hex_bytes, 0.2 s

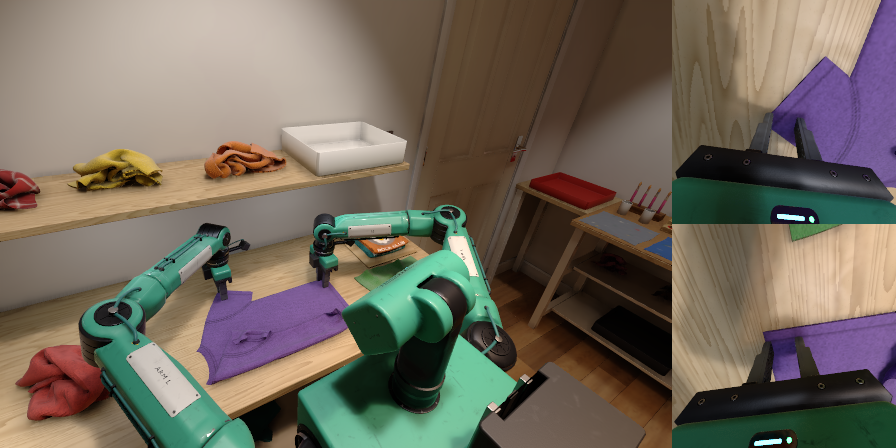R 3 743 883, 1 100 0, 52 -1 -85, 30. L -309 742 802, 1 100 0, 52 0 -86, 30. Base. Camera 757, 3 51 86, 100 -7 0

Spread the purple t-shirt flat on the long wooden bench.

800800800800800800BA4800800800800800800B9F800800800
